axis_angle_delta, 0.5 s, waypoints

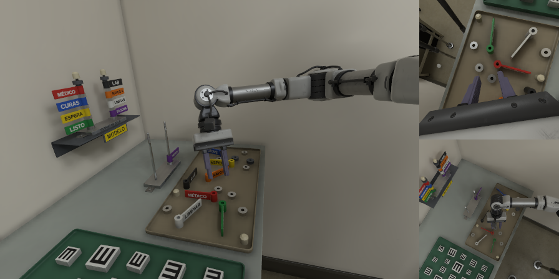R 642 142 67, -43 19 -89, 41 91 -1, 38. Camera 256 467 381, 73 -57 -38, -63 -78 -5

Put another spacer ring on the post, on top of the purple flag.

position: -0.1 0.1 -4.6; rotation: 0.51 0.69 0.51 0.3
